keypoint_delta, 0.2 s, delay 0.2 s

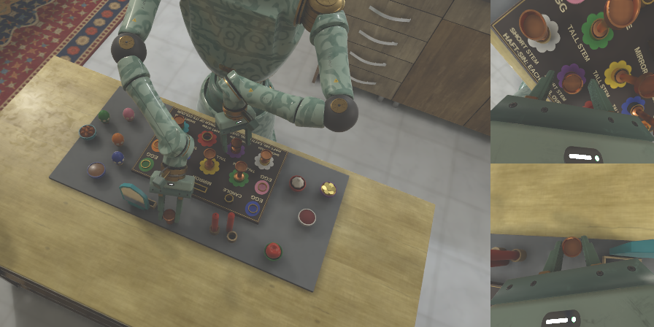R -109 1051 447, -7 77 -63, -99 1 13, 34. L 72 1040 689, 10 97 -24, -92 0 -39, 65. Base. Camera 1096, 8 86 51, 100 -9 0

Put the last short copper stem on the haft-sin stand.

R508471525496501501505501499 L512456489495501505497502498 B500500500
